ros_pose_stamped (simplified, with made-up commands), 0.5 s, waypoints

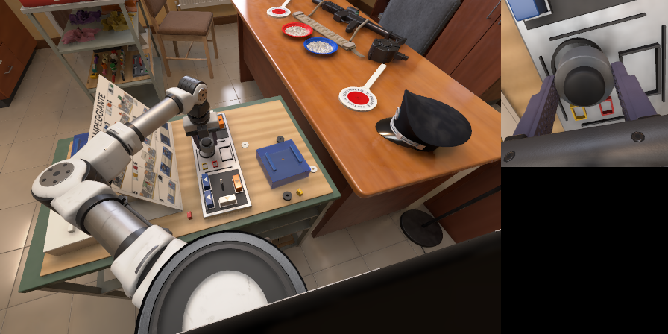R 773 4 78, 0 0 -100, -2 -100 0, 52. Base. Camera 239 -18 674, 54 -15 -83, -26 -97 0
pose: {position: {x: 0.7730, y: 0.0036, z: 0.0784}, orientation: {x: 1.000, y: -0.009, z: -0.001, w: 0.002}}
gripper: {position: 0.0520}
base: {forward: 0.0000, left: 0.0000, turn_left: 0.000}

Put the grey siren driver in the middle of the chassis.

pose: {position: {x: 0.7727, y: 0.0107, z: 0.0699}, orientation: {x: 1.000, y: 0.000, z: 0.000, w: 0.002}}
gripper: {position: 0.0420}
base: {forward: 0.0000, left: 0.0001, turn_left: 0.000}
